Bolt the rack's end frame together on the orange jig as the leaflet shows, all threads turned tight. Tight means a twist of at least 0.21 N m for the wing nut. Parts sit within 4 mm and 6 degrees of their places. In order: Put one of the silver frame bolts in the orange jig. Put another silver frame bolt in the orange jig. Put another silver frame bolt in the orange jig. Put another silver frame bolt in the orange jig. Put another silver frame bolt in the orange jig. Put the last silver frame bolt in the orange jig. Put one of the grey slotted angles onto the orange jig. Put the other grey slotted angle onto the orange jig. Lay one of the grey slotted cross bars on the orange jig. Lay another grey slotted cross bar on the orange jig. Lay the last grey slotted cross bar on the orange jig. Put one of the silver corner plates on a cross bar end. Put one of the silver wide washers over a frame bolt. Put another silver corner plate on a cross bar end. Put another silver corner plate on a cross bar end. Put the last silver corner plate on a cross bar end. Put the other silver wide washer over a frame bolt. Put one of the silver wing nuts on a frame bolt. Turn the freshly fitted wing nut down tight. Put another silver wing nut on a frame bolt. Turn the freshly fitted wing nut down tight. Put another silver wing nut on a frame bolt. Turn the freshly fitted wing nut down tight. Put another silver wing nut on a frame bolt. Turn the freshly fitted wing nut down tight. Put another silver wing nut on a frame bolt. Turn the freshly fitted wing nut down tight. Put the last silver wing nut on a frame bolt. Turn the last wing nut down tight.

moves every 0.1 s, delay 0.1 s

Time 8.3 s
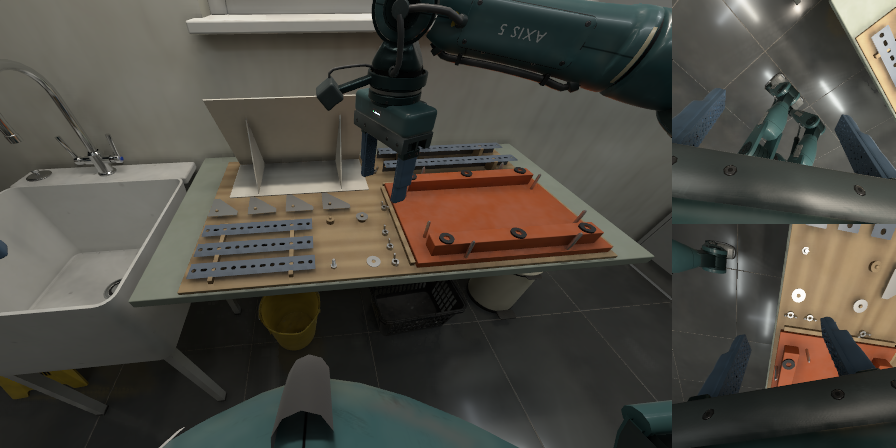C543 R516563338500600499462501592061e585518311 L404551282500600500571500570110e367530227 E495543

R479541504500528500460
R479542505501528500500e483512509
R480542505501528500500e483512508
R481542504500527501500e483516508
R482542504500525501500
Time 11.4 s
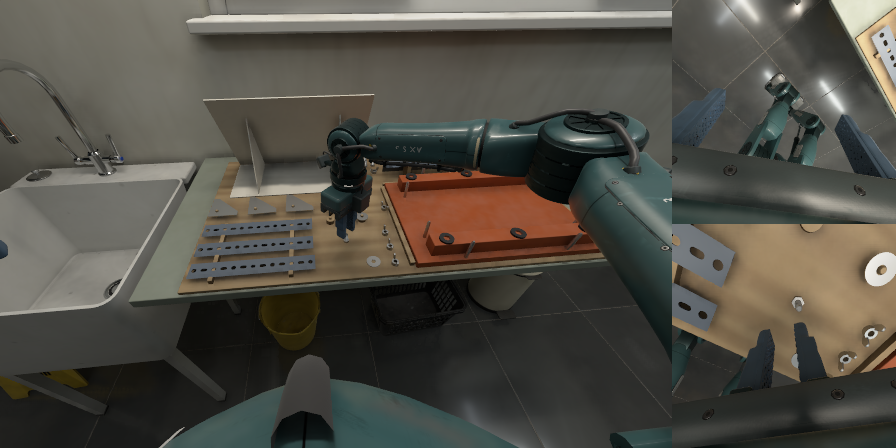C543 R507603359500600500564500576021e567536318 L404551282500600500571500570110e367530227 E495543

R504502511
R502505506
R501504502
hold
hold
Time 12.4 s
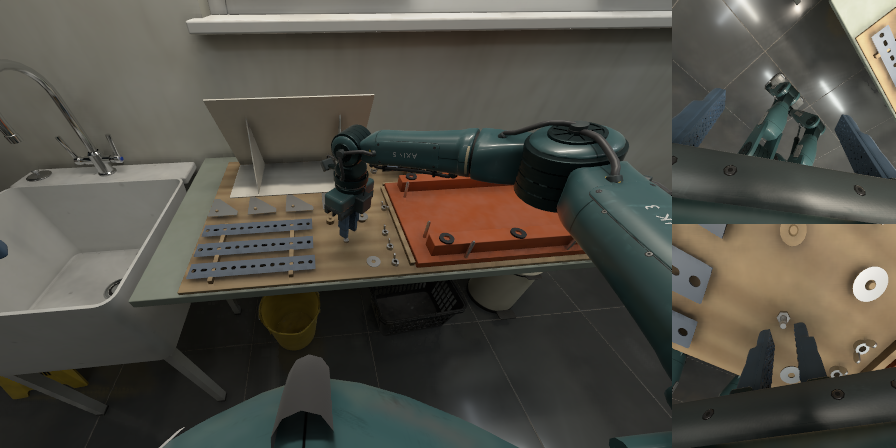C543 R507610363500600500565500576021e565540318 L404551282500600500571500570110e367530227 E495543

R500511500
R500505500
R500502500
hold
R500500500500500500478
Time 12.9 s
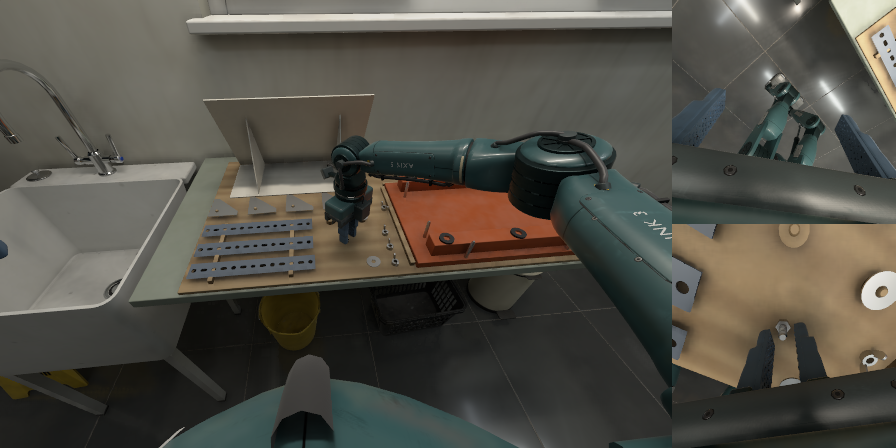C543 R507613363500600500565500576021e565542318 L404551282500600500571500570110e367530227 E495543

hold
hold
hold
hold
hold
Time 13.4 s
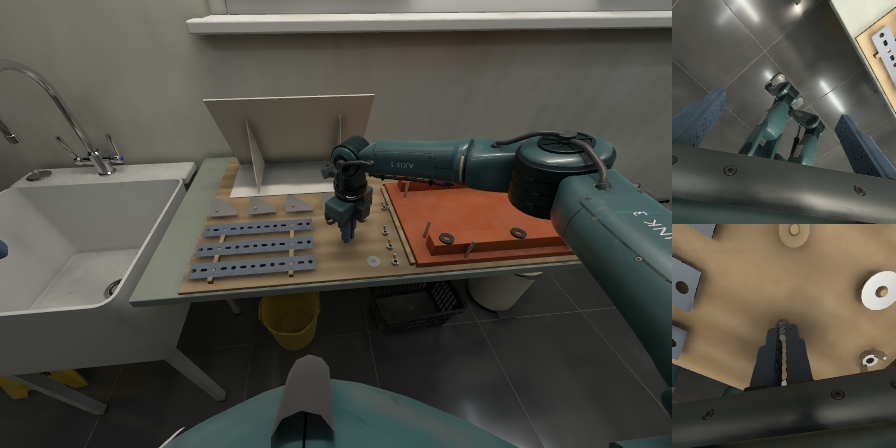C543 R507613363500600500565500576006e565542318 L404551282500600500571500570110e367530227 E495543

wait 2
R500493500
R502484500
R509472499
R517464499
R529465498500499500500e527477494
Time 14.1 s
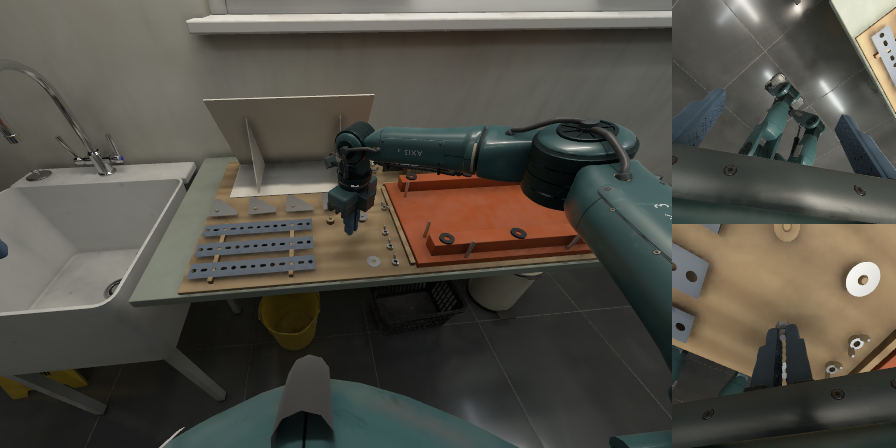C543 R511602362500600500565500576006e570536318 L404551282500600500571500570110e367530227 E495543

R540472497
R547480496
R550488496500499500500
R551494496
R552497496
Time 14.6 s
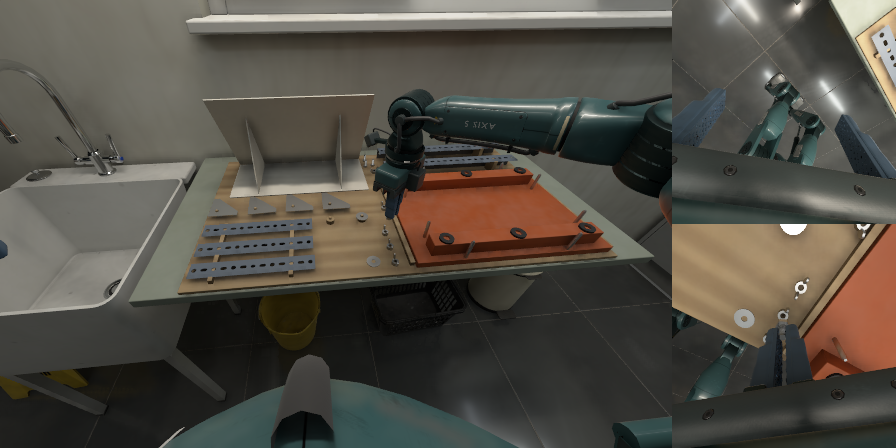C543 R536592361500600501564500577006e592530310 L404551282500600500571499570110e367530227 E495543

R552498496
R552499496500499499500
R552499496
R552498496500499500500
R552498496e524500478
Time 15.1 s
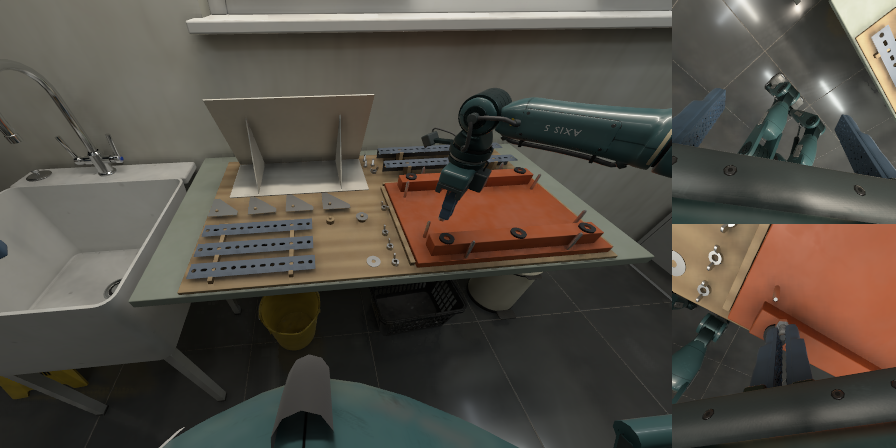C543 R565591358500600501563500578006e610531298 L404551282500600500571499570110e367530227 E495543

R552498496500499499500e521498478
R553499496
R552500496499499500500
R549502496
R544504496
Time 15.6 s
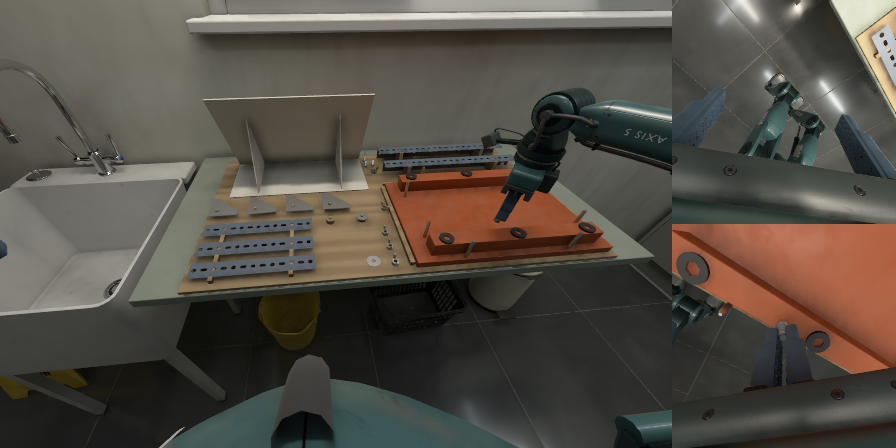C543 R594591356499600500561501579006e620532287 L404550282500600500571499570110e367530227 E495543

R532505497
R518506499501499499500
R507505500
R502502500
R500500500
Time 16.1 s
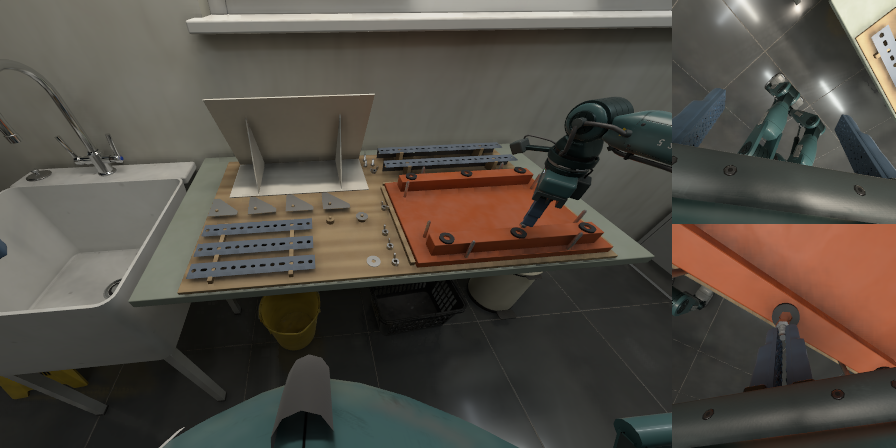C543 R603593356500600501561500579006e623534284 L404550282500600500571499570110e367530227 E495543

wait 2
R500504501500501500500
R501509501
R502511500
R502510500
R501508500
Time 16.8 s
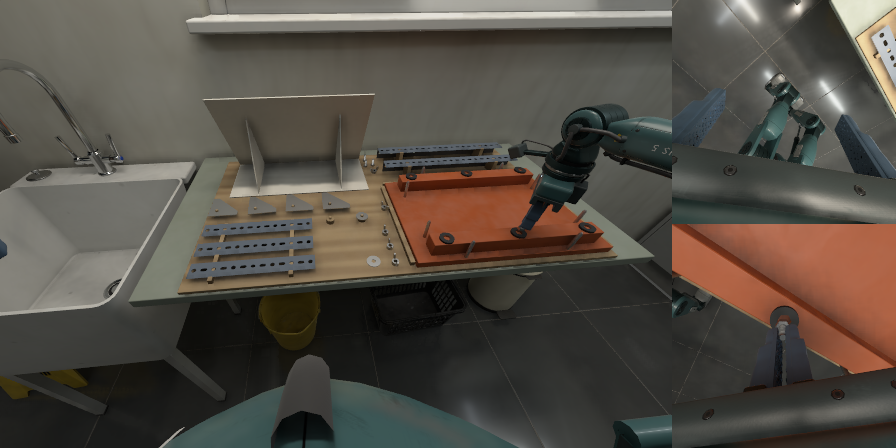C543 R604597356500600500561500579006e622535284 L404550282500600500571500570110e367530227 E495543

R500506500
R500504500
R500503500
R500502500
R500501500
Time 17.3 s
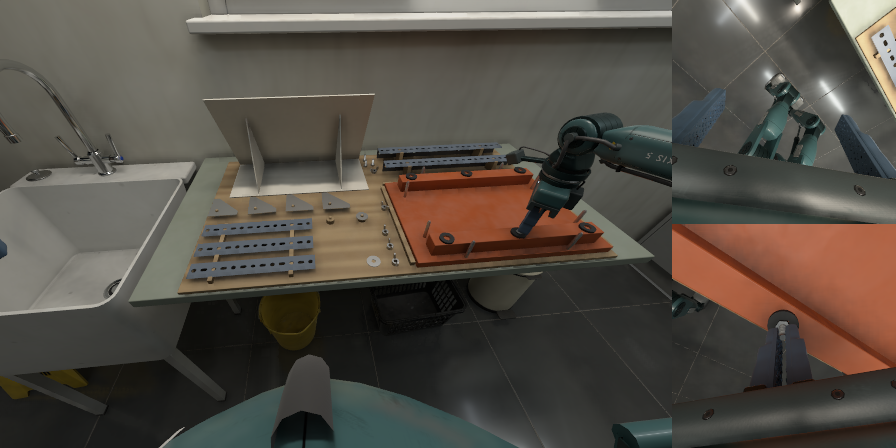C543 R604600356500600501561499579006e622536284 L404550282500600500571500570110e367530227 E495543

hold
hold
R500500500499500500514
hold
hold
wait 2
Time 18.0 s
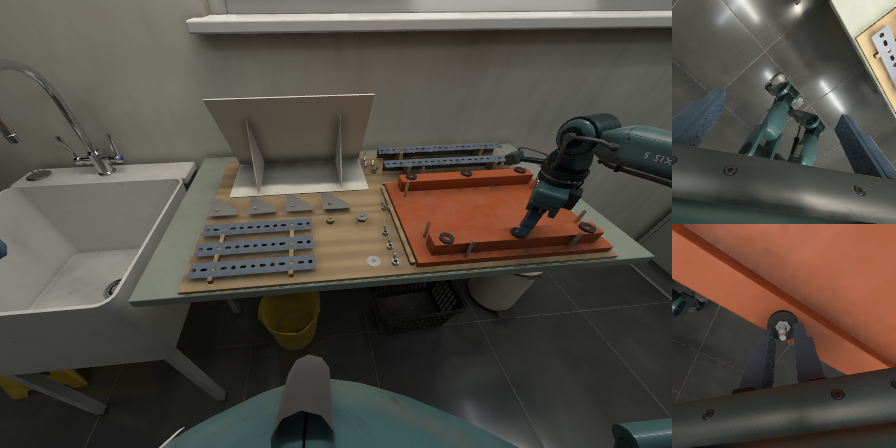C543 R604600356500600500561500579020e622536285 L404550282500600500571500570110e367530227 E495543

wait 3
R500494500
R500487500
R500475500
R500464501
R500456501e499484498
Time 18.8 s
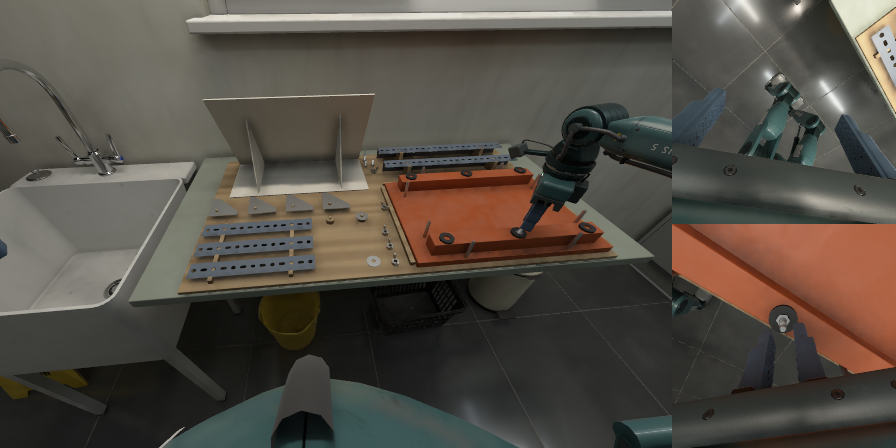C543 R604592356500600500561500579020e622533284 L404550282500600500571500570110e367530227 E495543

R500453500
R500452500
R500453501
R500456501
R500461500
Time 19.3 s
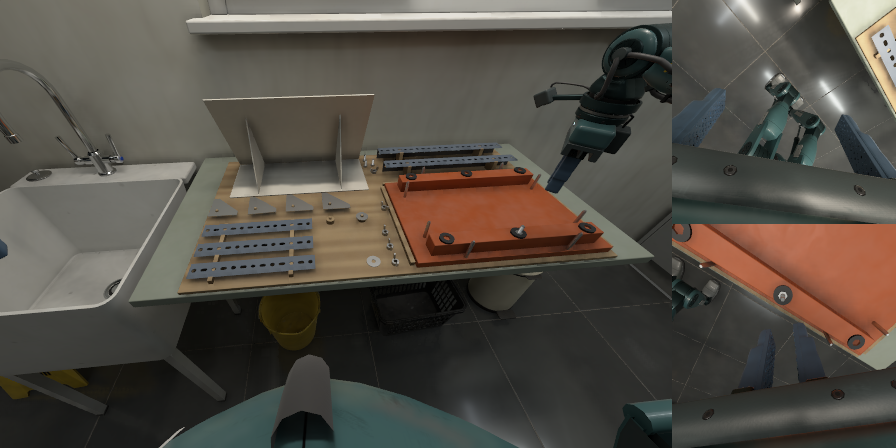C543 R604566356500600500561500579020e620525285 L404551282500600500571500570110e367530227 E495543

R500472500
R500483500
R500492501
hold
hold
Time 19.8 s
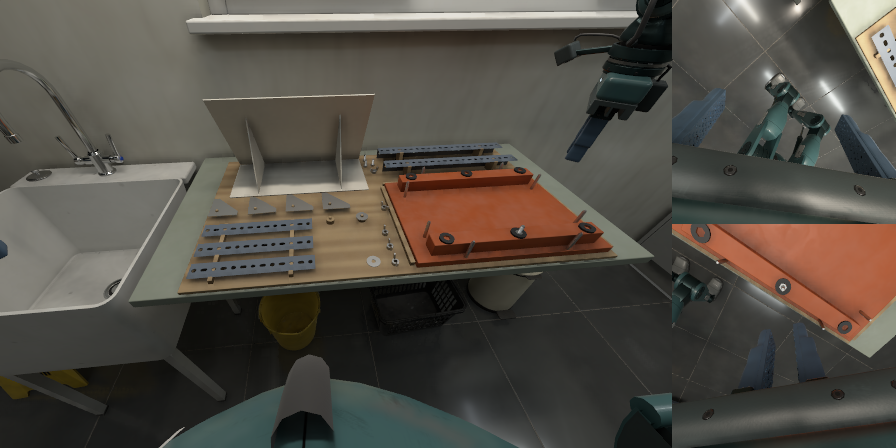C543 R604555356500600500561500579020e618522286 L404551282500600500571500570110e367530227 E495543

hold
B502499503
B508495513
B516489528
B524483543
B530479554
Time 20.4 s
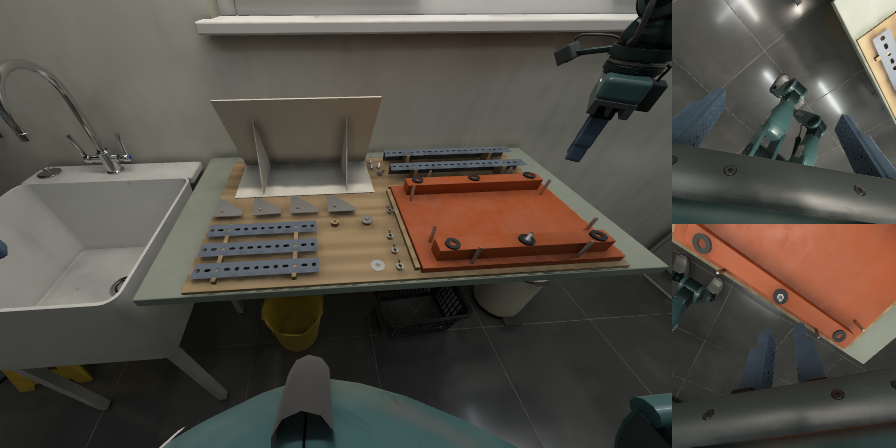C543 R604555356500600500561500579020e618522291 L404551283500600500571499570110e368530226 E495543

B536476562
B540475568
B542474572
B541474572
B538475568
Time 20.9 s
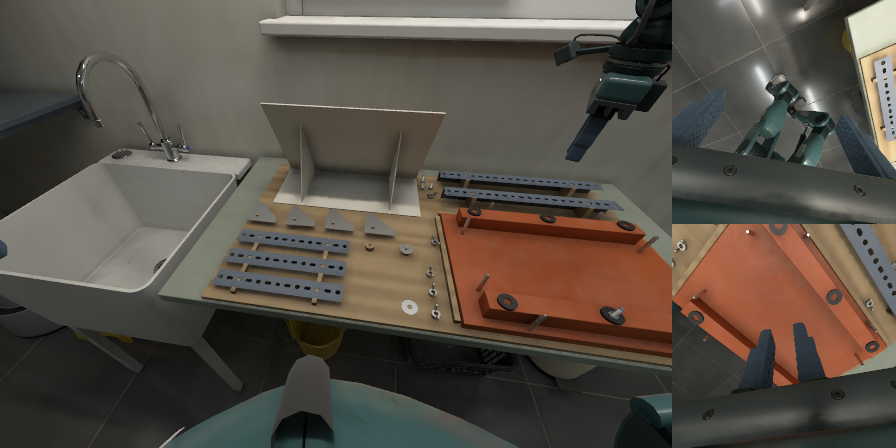C543 R604555356500600500561500579020e618522292 L404550282500600500571499570110e368530225 E495543

B535477561
B530481551
B522485540
R499499499 B514490526
B506495512
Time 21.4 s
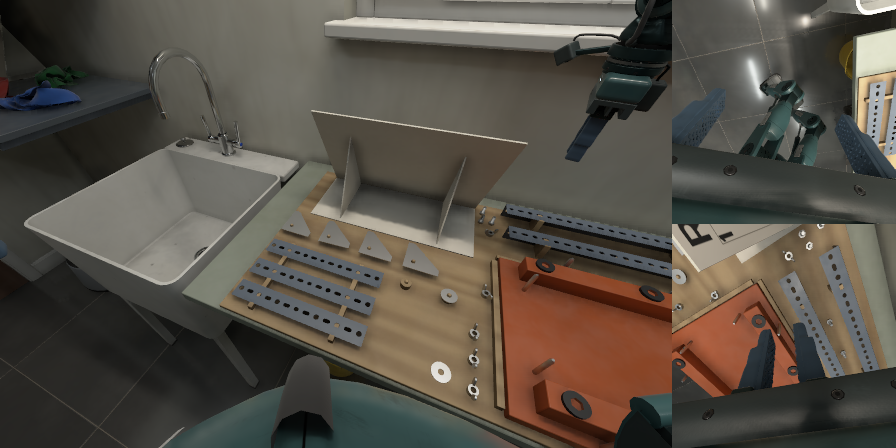C543 R604555356500600499561501579020e618521287 L404551282500600500571500570110e367530226 E495543

hold
hold
hold
hold
hold
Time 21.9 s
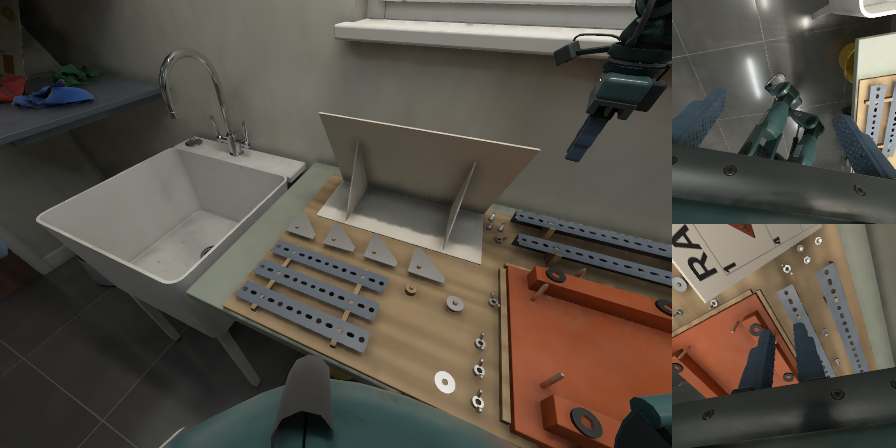C543 R604555356500600500561500579020e618522286 L404551282500600500571499570110e367530227 E495543

hold
hold
E487500
E461500
E428500
E396500
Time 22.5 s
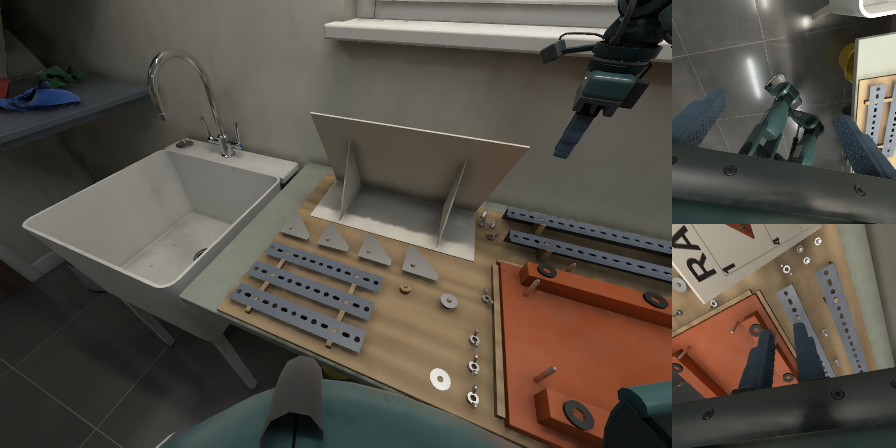C543 R592555365500600500554500584020e613522297 L400551273500600500565500576110e368530214 E490543

E374500
E365501
E372501
E392501
E424500
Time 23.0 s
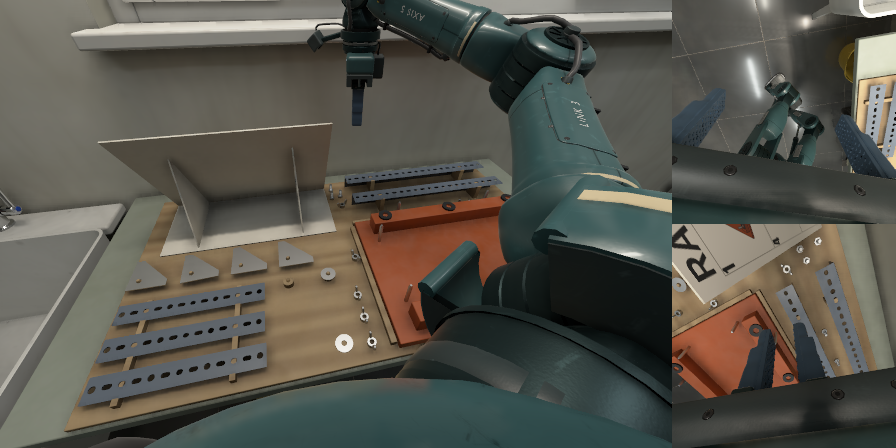C543 R489555392500600500490500600020e547522351 L395550201500600500503500600110e406530135 E452543

hold
hold
hold
hold
hold
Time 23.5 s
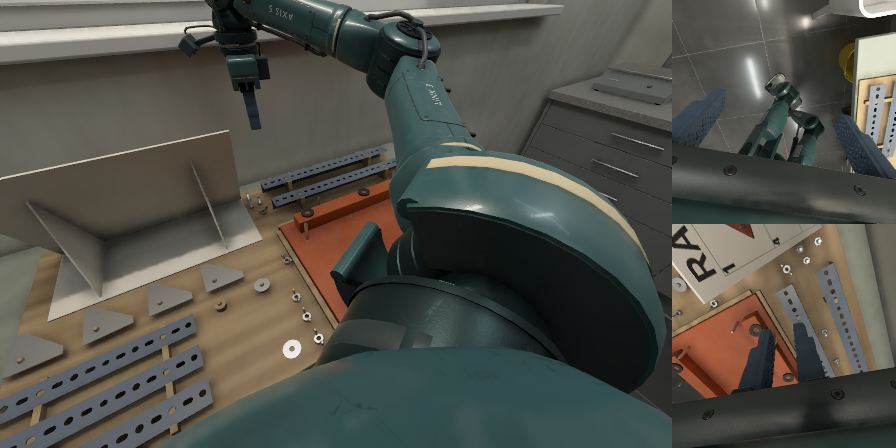C543 R457555386500600500470500596020e522522358 L403550181500600500483500599110e427530118 E440543

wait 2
R498507502500498501503
R495517504499496503500
R490531508498493506500
R487542510497490508500
R485549511496488509500
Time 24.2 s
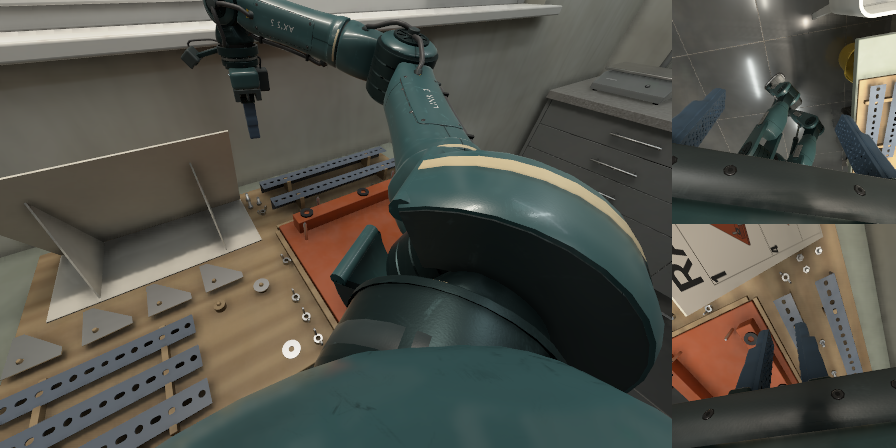C543 R453565389494600497463500593023e523527359 L403550181500600501483499599110e427530118 E440543

R484551512496487509500
R485552512496487509500
R486552511495488508500
R487550509495490507500
R490547507497491506500
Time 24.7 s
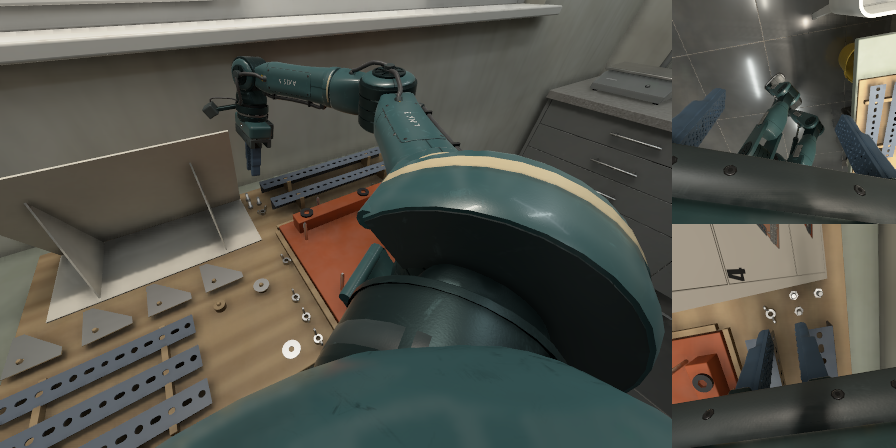C543 R445593395481597485442501582023e515539360 L403550181500600501483499599110e427530118 E440543

R494535505498494504500
R497522502
R499510500
hold
R500500501
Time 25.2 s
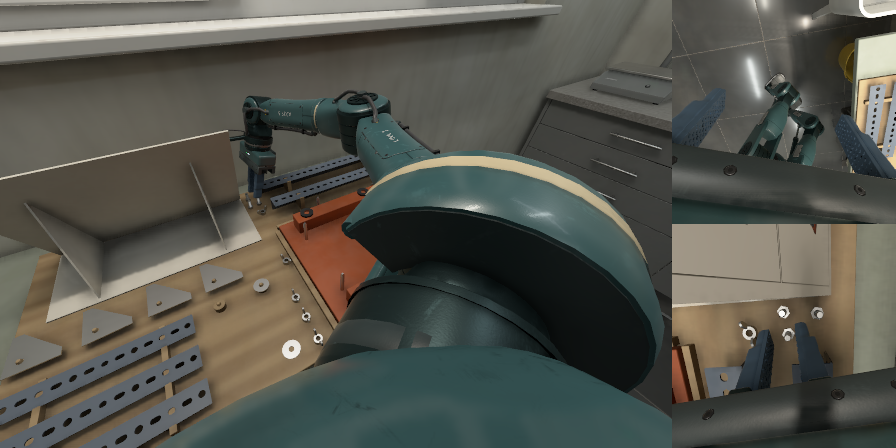C543 R442606397477596481436500577023e512544359 L403550181500600501483499599110e427530118 E440543

hold
hold
R500506499500499500500
R500513499
R500515500
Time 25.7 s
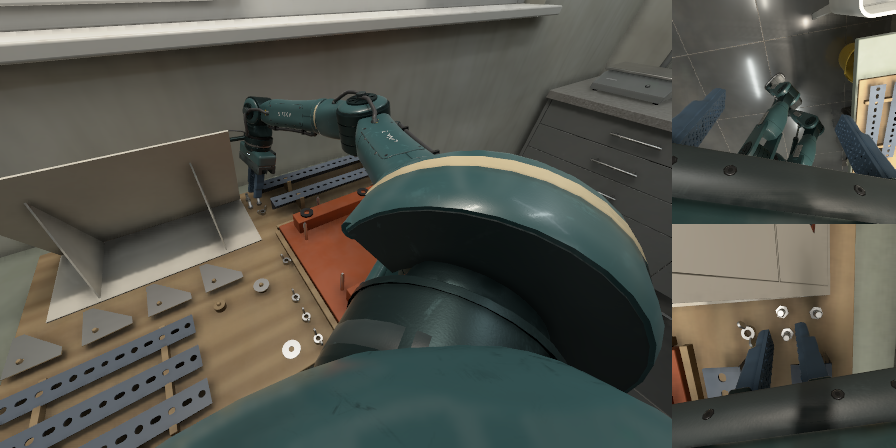C543 R442608397478596481436500577023e511545359 L403550181500600501483499599110e427530118 E440543

R499513500
R499508500
hold
hold
R501500500500500500477
